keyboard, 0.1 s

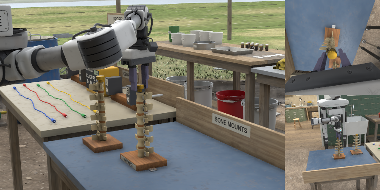R -18 282 1484, 0 100 0, -70 0 -72, 39. Base. Camera 546, -1 21 98, 100 3 0

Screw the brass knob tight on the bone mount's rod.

> q13
